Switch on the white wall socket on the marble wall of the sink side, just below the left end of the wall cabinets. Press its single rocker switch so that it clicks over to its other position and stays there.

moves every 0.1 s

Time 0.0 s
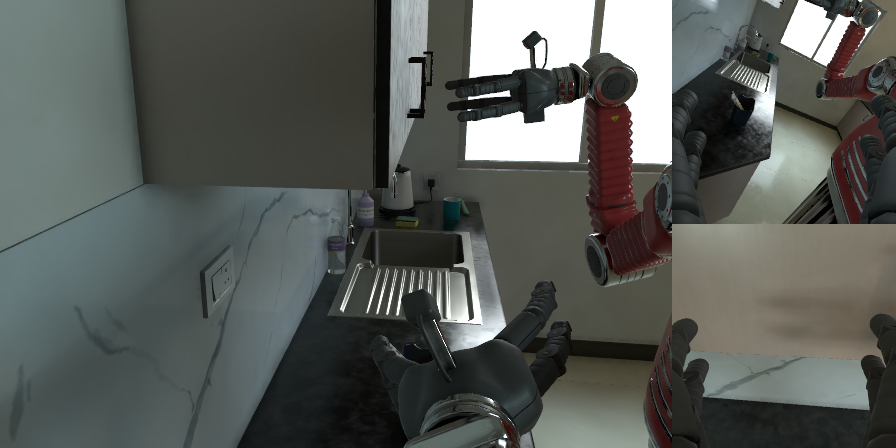C516 R554525504401513505505499600126t518426647i518574647m482574647r482426647e632596512 L533563366519507598590459486126t518574647i518426647m482426647r482574647e566625288

R501499500 L500499500
Rt500508503i500496502m500496502r500504502
Rt500537510i500481507m500481507r500519507
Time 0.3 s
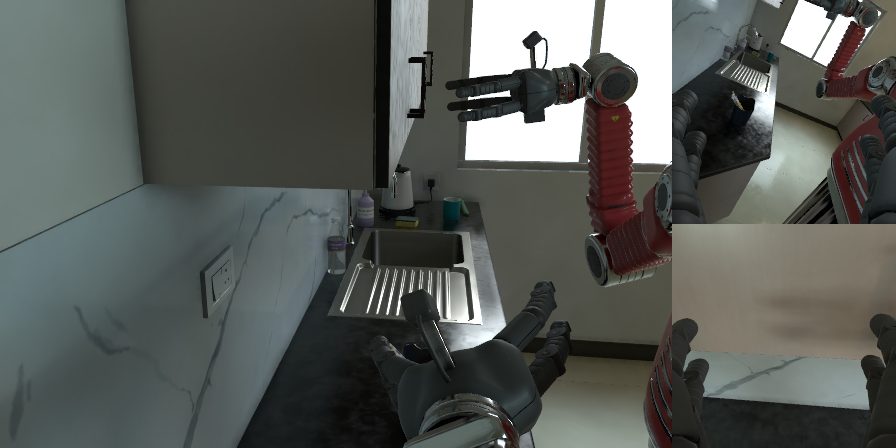C516 R554525504401513505505499600126t518426647i518574647m482574647r482426647e632596512 L533563367519507598590459486126t518574647i518426647m482426647r482574647e565625288

Rt500569507i500458510m500458510r500542510 L501499500
Rt500591489i500447507m500447507r500553507
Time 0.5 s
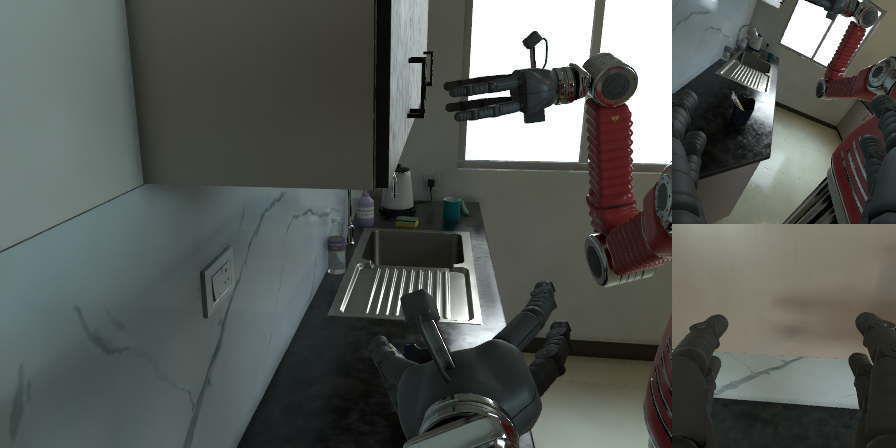C516 R554525504401513505505499600081t518461657i518557653m482557653r482443653e632596512 L533563367519507598590459486126t518574647i518426647m482426647r482574647e566625288

Rt500578476i500451502m500451502r500549502
Rt500545478i500470499m500470499r500530499
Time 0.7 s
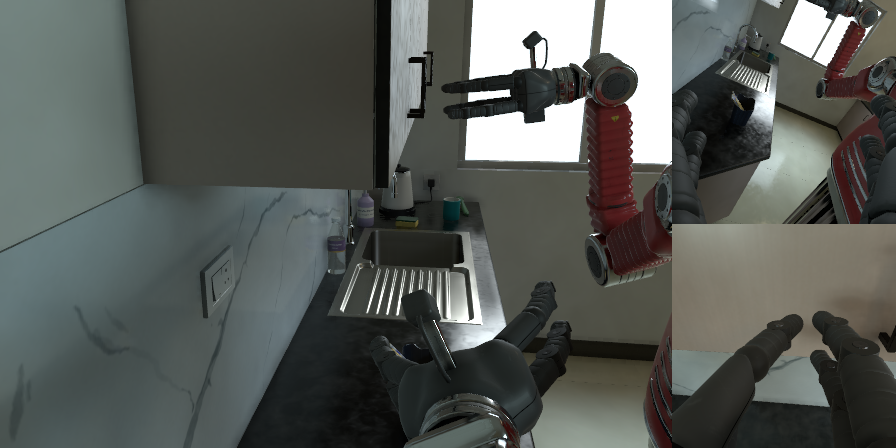C516 R554525504401513505505499600000t518518646i518527657m482524657r482476657e632596512 L533563367519507598590459486126t518574647i518426647m482426647r482574647e566625288

Rt500520487i500489499m500494500r500506500
Rt499515489i500483498m500497499r500503499
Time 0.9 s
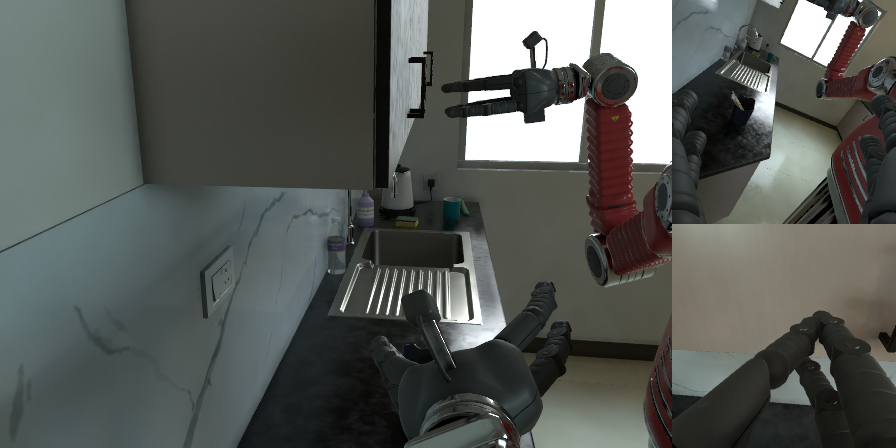C516 R554525504401513505505499600000t518522644i518531658m482513656r482487656e632596512 L533563367519507598590459486126t518574647i518426647m482426647r482574647e566625288

Rt495506495i500477489m500494492r500506492
Rt488489501i500476472m500492473r500508473
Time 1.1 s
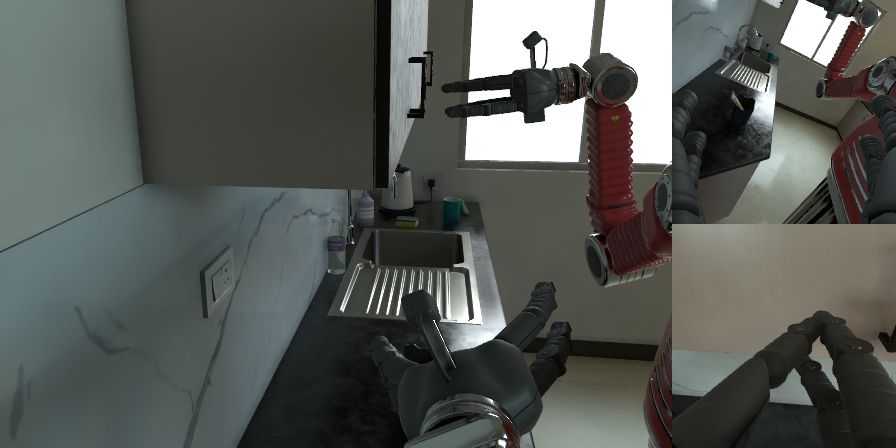C516 R554525504401513505505499600000t517521645i518529657m482510654r482490654e632596512 L533563367519507598590459486126t518574647i518426647m482426647r482574647e566625288

Rt486483501i500481457m500497459r500503459
Rt487479501i500486458m500503463r500497463
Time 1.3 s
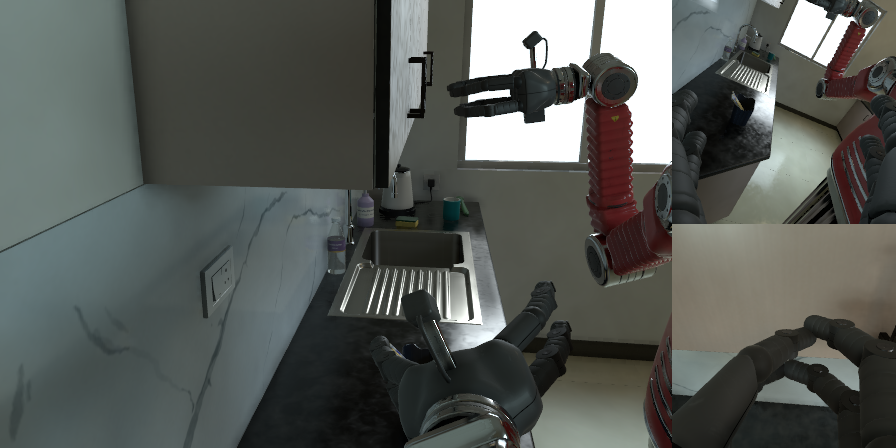C516 R554525504401513505505499600000t507513645i518516639m482506634r482494634e632596512 L533563367519507598590459486126t518574647i518426647m482426647r482574647e566625288

Rt494486501i500496475m500505476r500495476
Rt496492500i500503490m500500488r500500488
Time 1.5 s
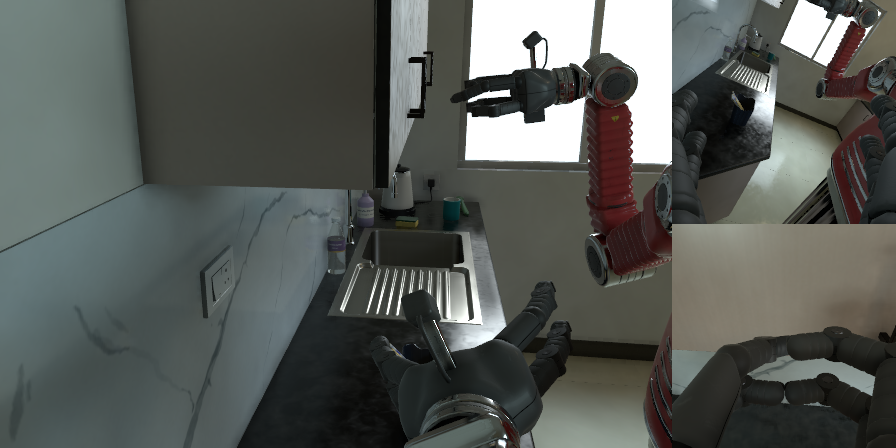C516 R554525504401513505505499600000t502501646i518511613m482509613r482491613e632596512 L533563367519507598590459486126t518574647i518426647m482426647r482574647e566625288

Rt498498500m500503496r500497496
Ri500501496m500502498r500498498
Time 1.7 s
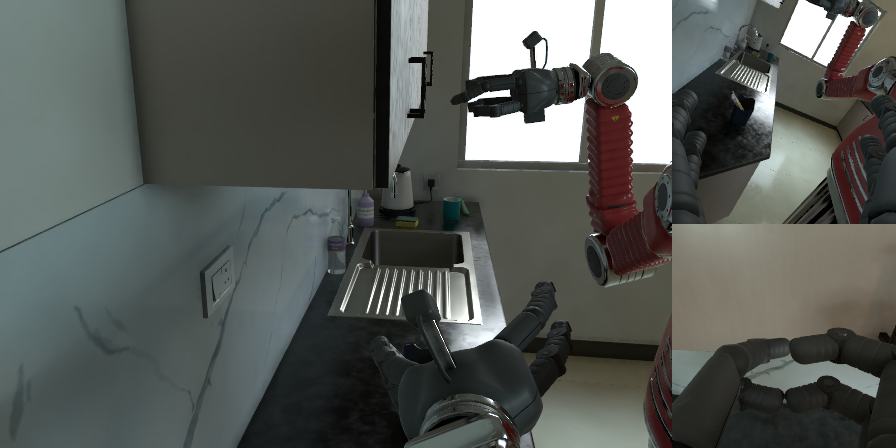C516 R554525504401513505505499600000t500498646i518512611m482509609r482491609e632596512 L533563367519507598590459486126t518574647i518426647m482426647r482574647e566625288

R498506500500499500500i500500498
R496518501500498500500
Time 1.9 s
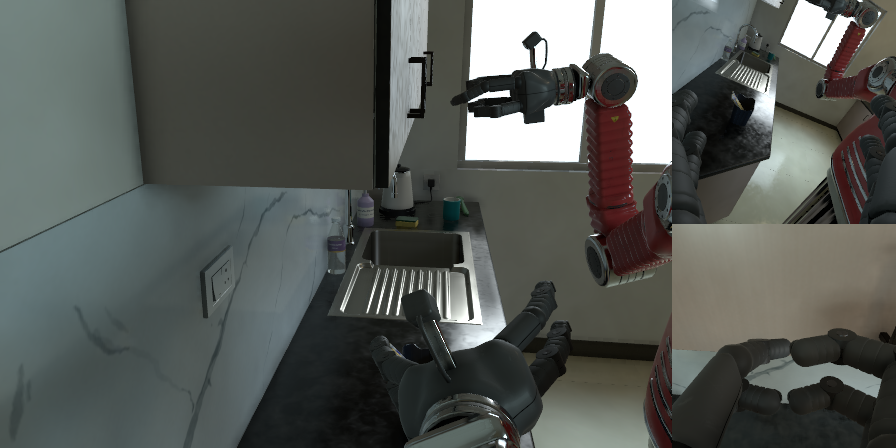C516 R554526504401513505505499600000t500499646i518512609m482511608r482489608e632597511 L533563367519507598590459486126t518574647i518426647m482426647r482574647e566625288

R492533502500497500500t500500501
R487544502500497499500t500501501i500499499
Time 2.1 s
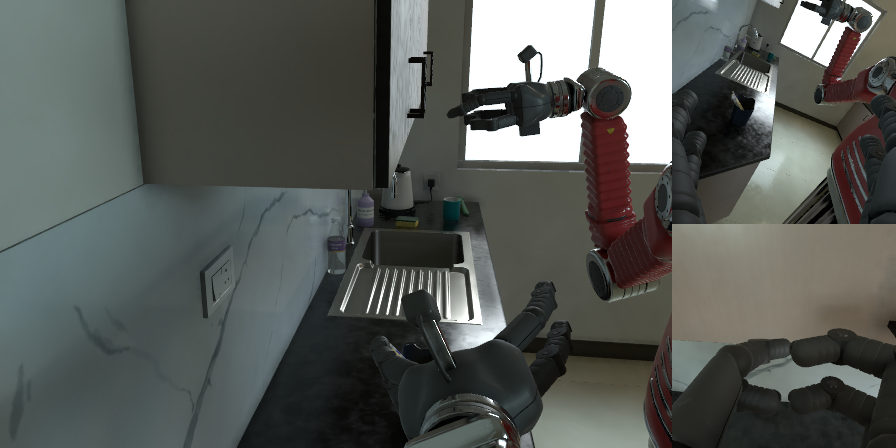C516 R552533504401513503503499600000t500499646i518512609m482511608r482489608e632604506 L533563367519507598590459486126t518574647i518426647m482426647r482574647e566625288

R482549501500497499500
R480548500500497499500
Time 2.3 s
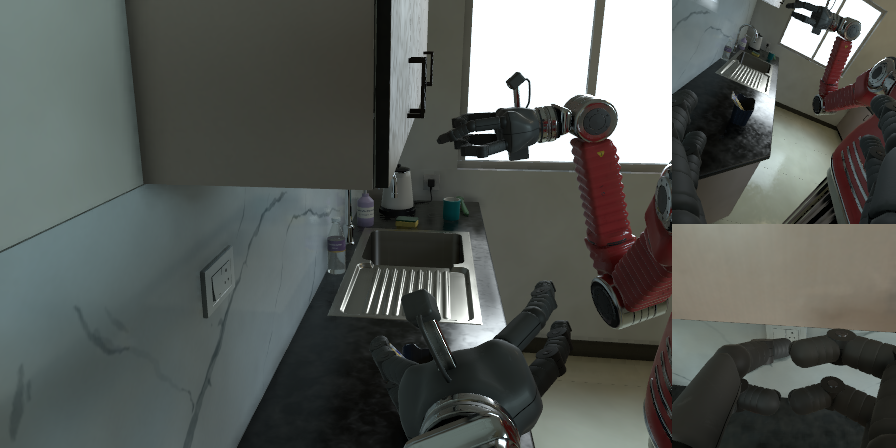C516 R549541504401514501501499600000t500500647i518512609m482511608r482489608e633613498 L533563367519507598590459486126t518574647i518426647m482426647r482574647e566625288

R478547499500498498500
R475547498500498498500
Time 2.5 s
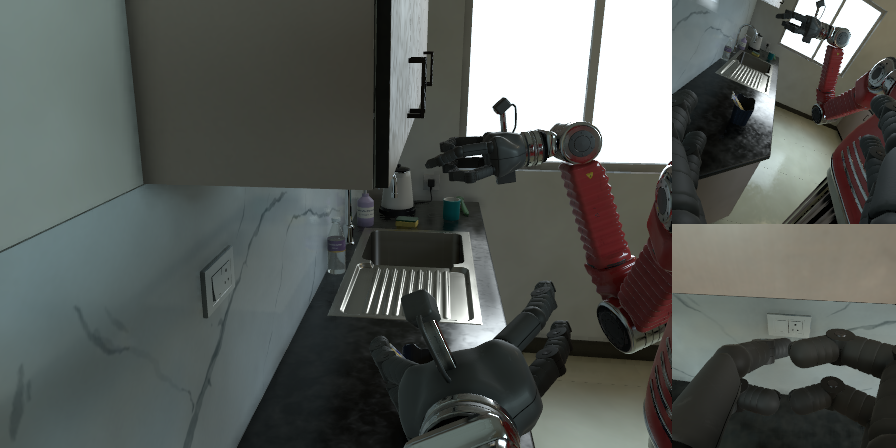C516 R543554504401515499498499600000t500500647i518511608m482511608r482489608e633619491 L533563367519507598590459486126t518574647i518426647m482426647r482574647e566625288

R472546498500498498500
R470544498500499498500
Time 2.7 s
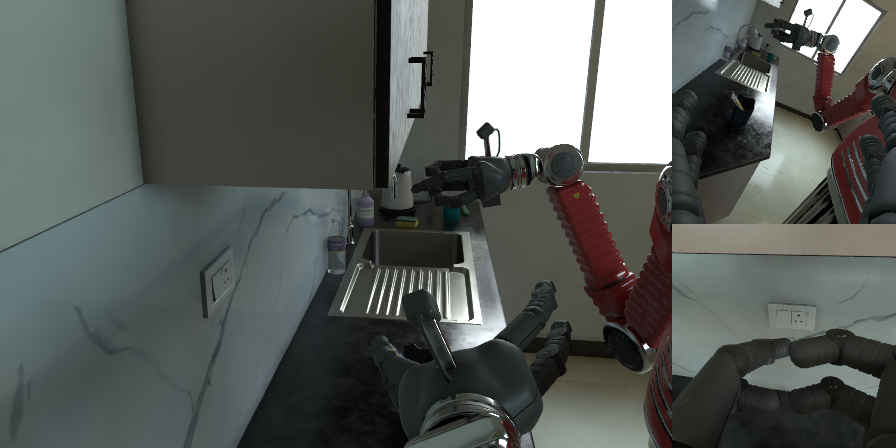C516 R537564503401516497497499600000t500500647i518511608m482511608r482489608e634624484 L533563367519507598590459486126t518574647i518426647m482426647r482574647e566625288

R468542497500499497500
R465541497500499497500
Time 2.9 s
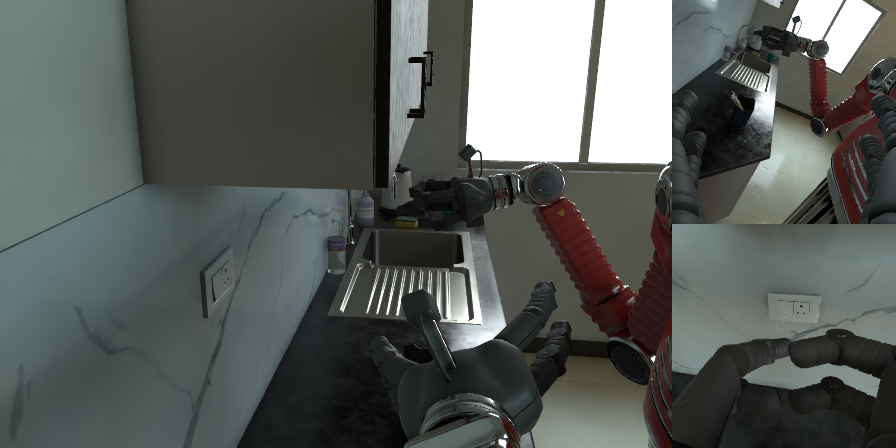C516 R532571503402517497496499600000t500500647i518511608m482511608r482489608e633626480 L533563367519507598590459486126t518574647i518426647m482426647r482574647e566625288

R463537497500500497500
R461534497500500497500e482507490
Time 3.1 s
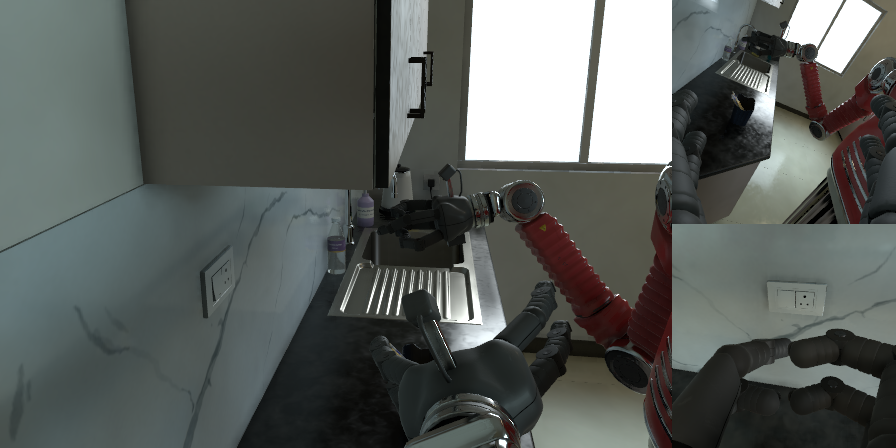C516 R524580502402519496495499600000t500500647i518511608m482511608r482489608e631628477 L533563367519507598590459486126t518574647i518426647m482426647r482574647e566625288

R458533497500500497500e477506492
R457530499500500497500e474503496
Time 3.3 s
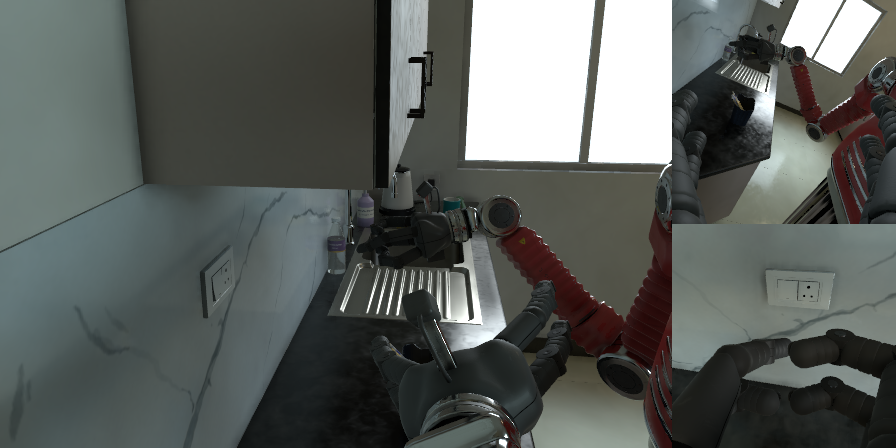C516 R513590501403522496495499600000t500500647i518511608m482511608r482489608e626629475 L533563367519507598590459486126t518574647i518426647m482426647r482574647e566625288

R455527500500500496500e470501499
R454523500500500496500e467498501
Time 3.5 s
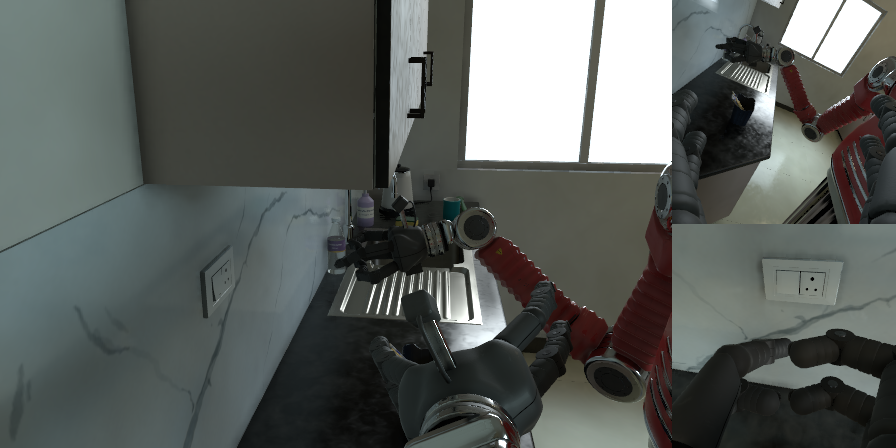C516 R503596501403525495495499600000t500500647i518511608m482511608r482489608e620630475 L533563367519507598590459486126t518574647i518426647m482426647r482574647e566625288

R452520501500500496500e463496503
R450516503500500496500e460493504
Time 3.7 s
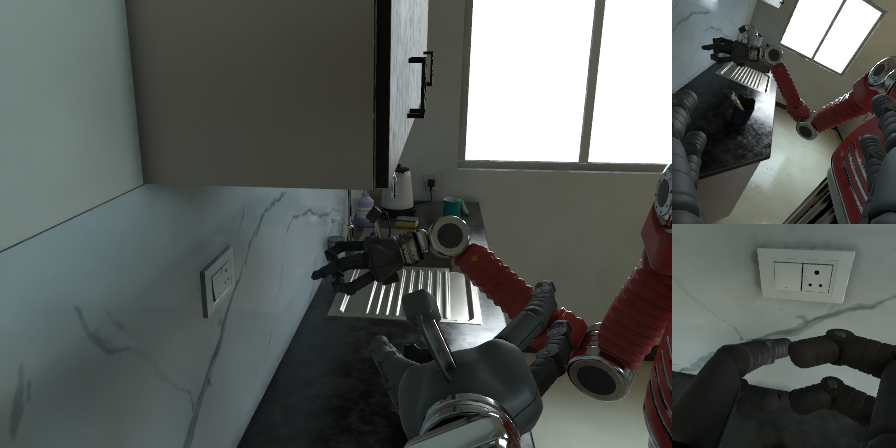C516 R492601501404528495495499600000t500500647i518511608m482511608r482489608e612629476 L533563367519507598590459486126t518574647i518426647m482426647r482574647e566625288

R452511504500500496500e459490505
R455507506499500496500e460487505
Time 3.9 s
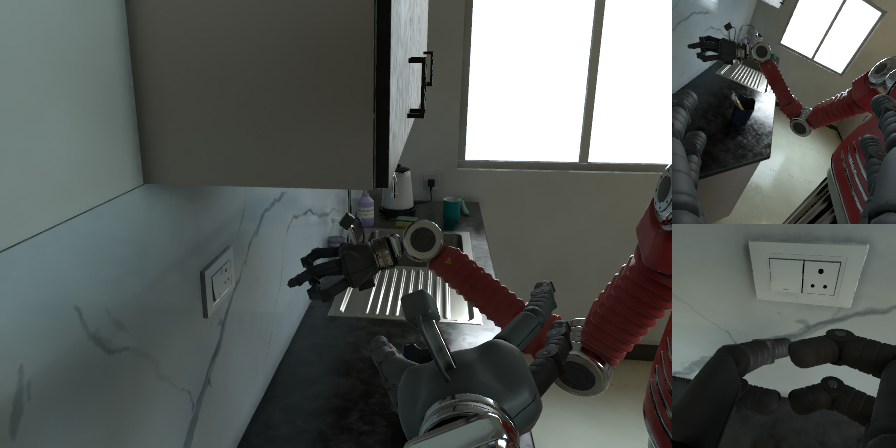C516 R482604502405530495494499600000t500500647i518511608m482511608r482489608e603627476 L533563367519507598590459486126t518574647i518426647m482426647r482574647e566625288

R463504506499500496500e466487505
R475500505e476489504
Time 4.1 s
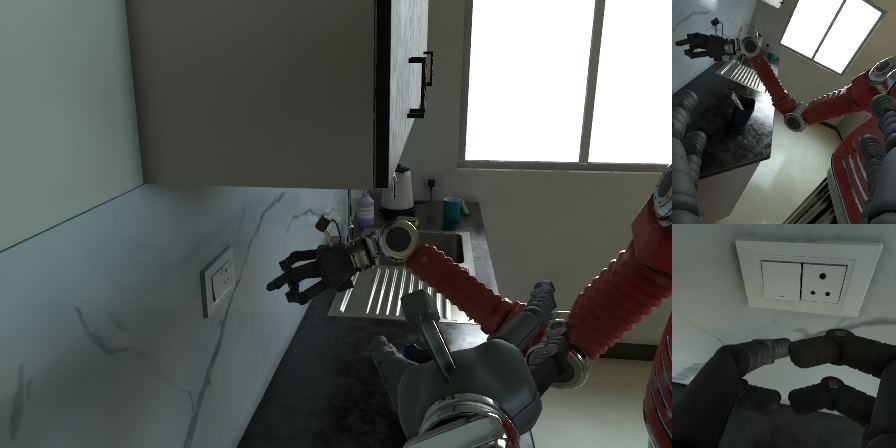C516 R473606503406533494494500600000t500500647i518511608m482511608r482489608e596624477 L533563367519507598590459486126t518574647i518426647m482426647r482574647e566625288

R487498503500500499500e487494503
Re494497501
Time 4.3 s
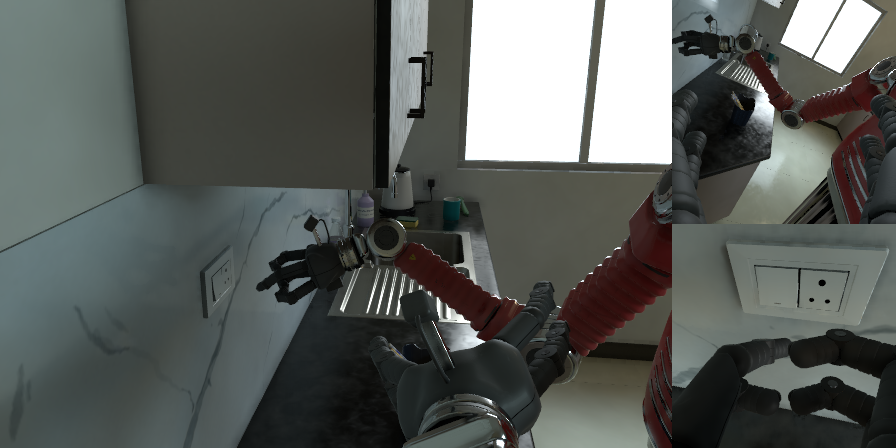C516 R470606503406534494494500600000t500500647i518511608m482511608r482489608e593622478 L533563367519507598590459486126t518574647i518426647m482426647r482574647e566625288

R500498501
hold
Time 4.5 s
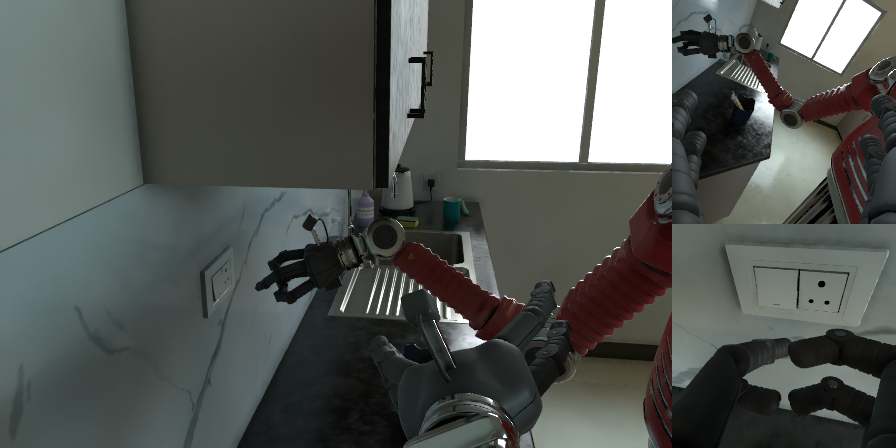C516 R469606504406534494494500600000t500500647i518511608m482511608r482489608e592622478 L533563367519507598590459486126t518574647i518426647m482426647r482574647e566625288

hold
hold
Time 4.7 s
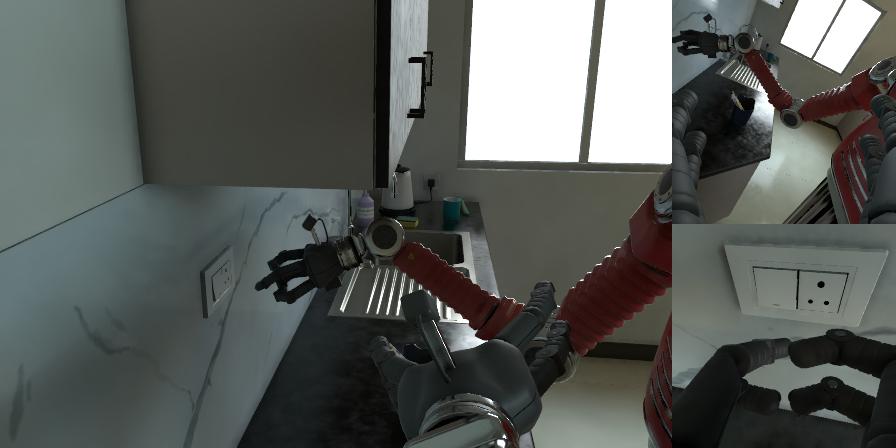C516 R469606504406534494494500600000t500500647i518511608m482511608r482489608e592622478 L533563367519507598590459486126t518574647i518426647m482426647r482574647e566625288

hold
R502497500
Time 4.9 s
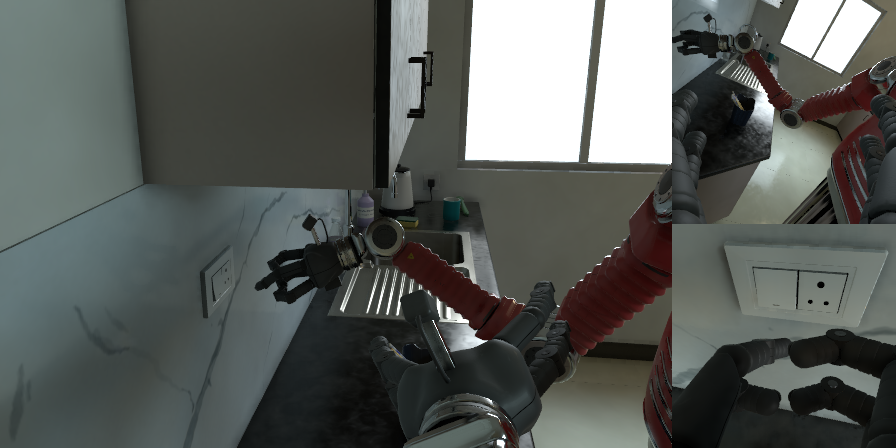C516 R469606504406534494494500600000t500500647i518511608m482511608r482489608e592622478 L533563367519507598590459486126t518574647i518426647m482426647r482574647e566625288

hold
hold
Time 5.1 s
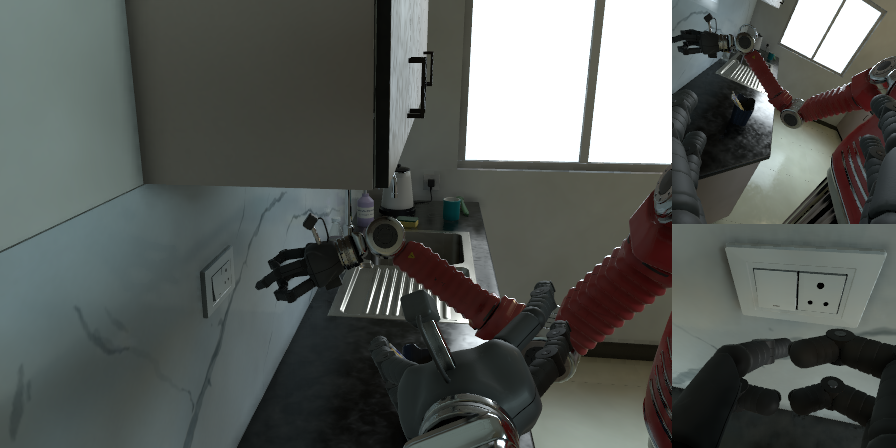C516 R470606504406534494494500600000t500500647i518511608m482511608r482489608e592622478 L533563367519507598590459486126t518574647i518426647m482426647r482574647e566625288

R499498499
R493499496
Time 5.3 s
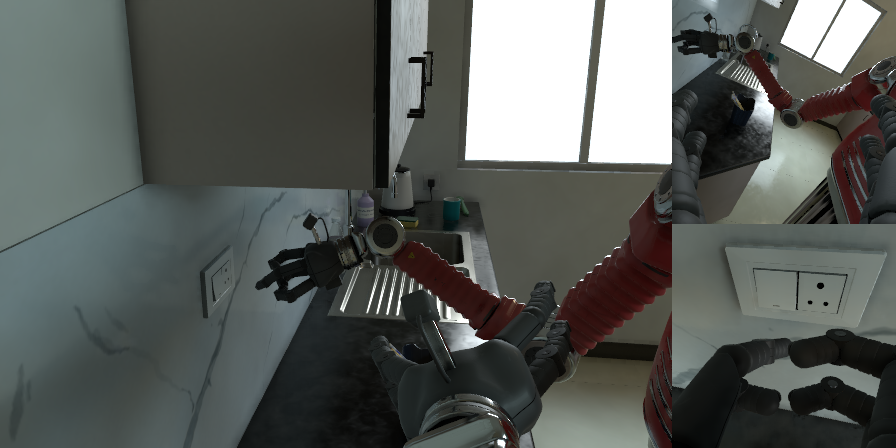C516 R469606504406534494494500600000t500500647i518511608m482511608r482489608e592622478 L533563367519507598590459486126t518574647i518426647m482426647r482574647e566625288

R485501494
R480502493
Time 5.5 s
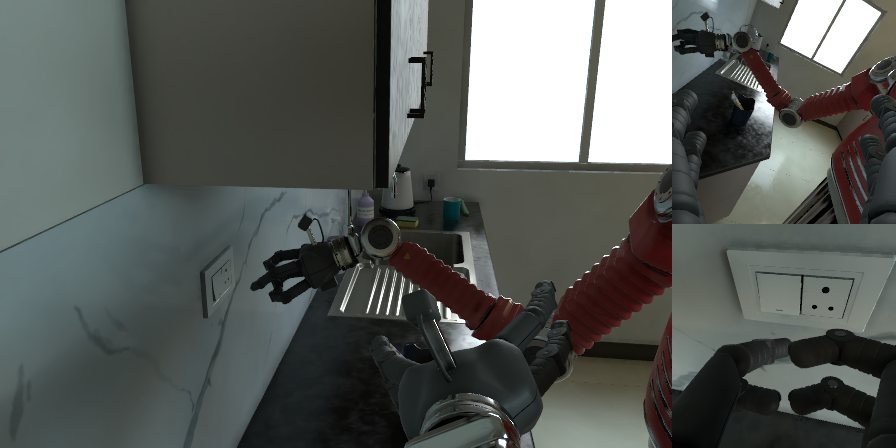C516 R466606502406534494494500600000t500500647i518511608m482511608r482489608e590622477 L533563367519507598590459486126t518574647i518426647m482426647r482574647e566625288

R478502494
R481501495
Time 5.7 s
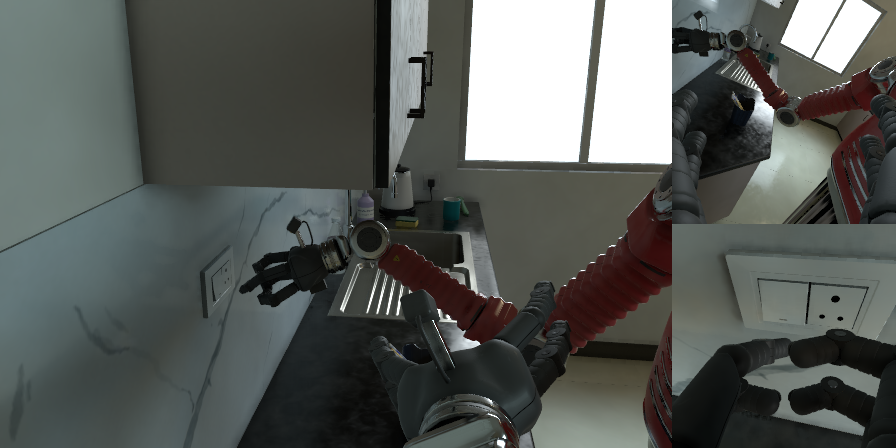C516 R461607501406534494494500600000t500500647i518511608m482511608r482489608e586620477 L533563367519507598590459486126t518574647i518426647m482426647r482574647e566625288

R484499497
R488499499e488496496
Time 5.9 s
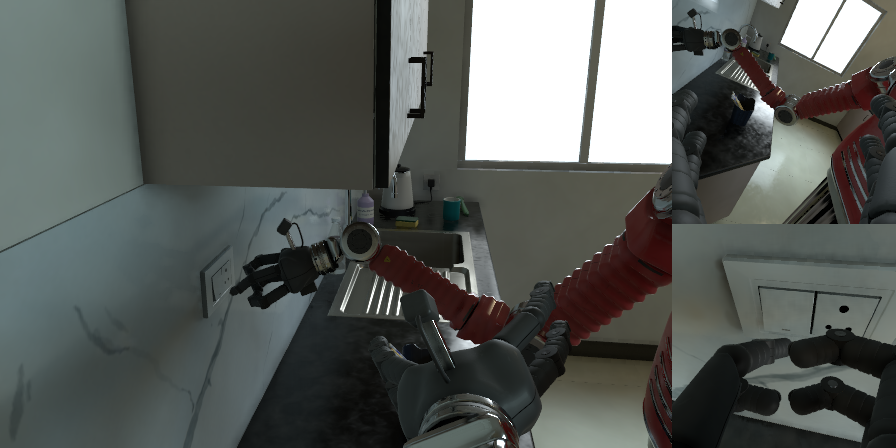C516 R458607500406534494494500600000t500500647i518511608m482511608r482489608e583619476 L533563367519507598590459486126t518574647i518426647m482426647r482574647e566625288

R491499500
R493499501
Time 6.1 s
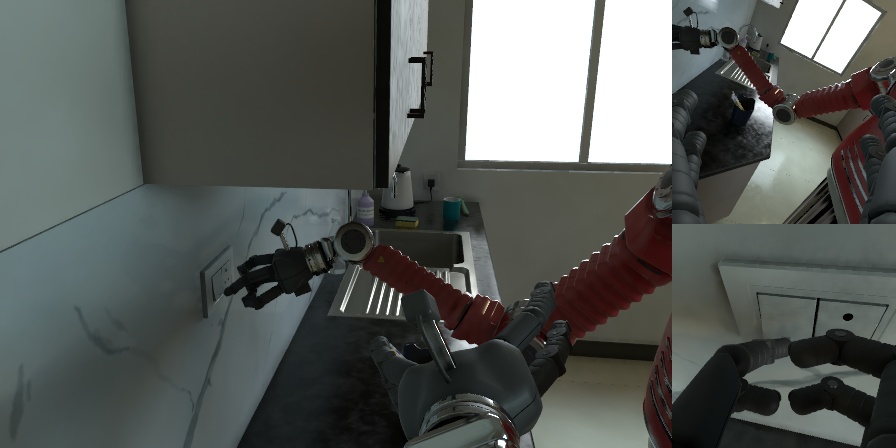C516 R455607500406534494494500600000t500500647i518511608m482511608r482489608e581618475 L533563367519507598590459486126t518574647i518426647m482426647r482574647e566625288

R494498501
R496499501
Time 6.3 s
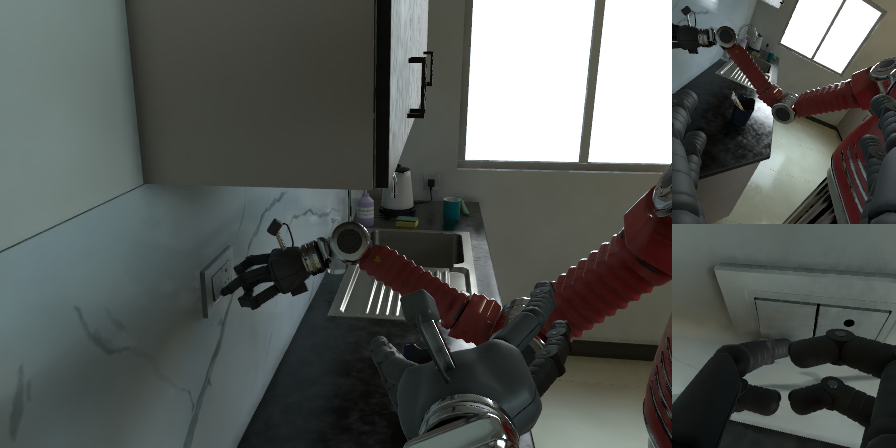C516 R454607500406534494494500600000t500500647i518511608m482511608r482489608e580618475 L533563367519507598590459486126t518574647i518426647m482426647r482574647e566625288

R495498501
R494499501 L499499500
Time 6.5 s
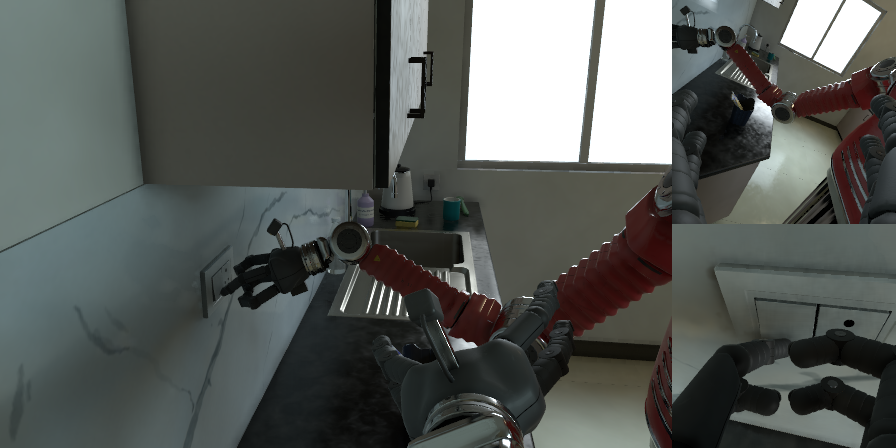C516 R454607500406534494494500600000t500500646i518511608m482511608r482489608e579617476 L533563366519507598590459486126t518574647i518426647m482426647r482574647e566625288

R494498501
R495499501t501500501
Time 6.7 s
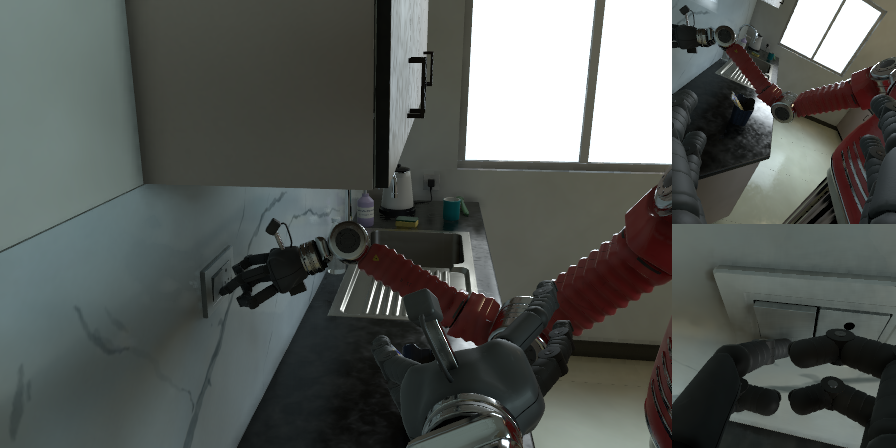C516 R454607500406534494494500600000t500500646i518511608m482511608r482489608e579617476 L533563366519507598590459486126t518574647i518426647m482426647r482574647e566625288

hold
hold
